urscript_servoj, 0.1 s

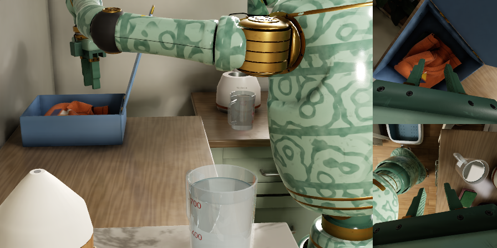R joints 103 32 -77 127 142 -124 73, 373 -99 149, 0 0 -100, 91 -42 0, 40. L joints 105 34 -86 62 133 -121 -30, 626 279 135, -3 -2 -100, -98 18 3, 42. Torso joints 253. Base. Camera -543 1049 460, 69 -66 -31, -69 -72 0
servoj([1.7954, 0.5640, -1.3521, 2.2118, 2.4819, -2.1613, 1.2758]) # right
rq_move(163) # right
servoj([1.8306, 0.5889, -1.4942, 1.0751, 2.3223, -2.1171, -0.5279]) # left
rq_move(157) # left
set_torso([0.253])
set_base([0.000, 0.000, 0.0000])

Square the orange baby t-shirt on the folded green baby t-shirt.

servoj([1.8097, 0.5773, -1.4538, 1.0618, 2.2941, -2.1350, -0.6846]) # left
rq_move(156) # left
set_base([0.000, 0.000, -0.0004])
